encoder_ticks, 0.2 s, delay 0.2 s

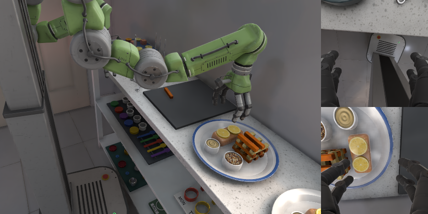R joints 12 5 50 60 117 151 10, 538 -296 106, 1 -1 -100, -9 100 -1, 87, tips 19 -52 146, 18 51 147, -18 51 147, -18 -51 147. L joints -6 -53 20 145 119 149 -133, 184 188 70, 0 0 -100, 22 -98 0, 126, tips 18 74 147, 18 -74 147, -18 -74 147, -18 74 147. Torso joints 811. Base. Camera 30 -806 565, 35 74 -58, 93 -37 9
2184,2105,2617,2726,3374,3771,2160,87,19,-52,146,18,51,147,-18,51,147,-18,-51,147,1985,1450,2281,3700,3403,3739,540,126,18,74,147,18,-74,147,-18,-74,147,-18,74,147,811,0,0,2048

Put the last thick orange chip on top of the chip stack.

2048,1999,2635,2830,3334,3824,2279,87,19,-53,146,18,52,147,-18,51,147,-18,-51,147,1986,1450,2281,3701,3404,3739,540,126,18,74,147,18,-74,147,-18,-74,147,-18,74,147,811,0,0,2048
